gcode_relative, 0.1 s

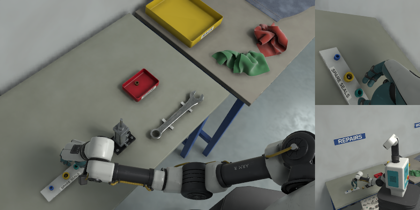R 633 -212 48, -1 0 -100, 99 -17 -1, 30, tips 15 24 124, 24 69 126, 6 70 126, -10 40 66, -22 39 60. Base. Camera 408 134 1157, -3 -50 -86, -99 -13 11

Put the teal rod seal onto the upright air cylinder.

G4 P0
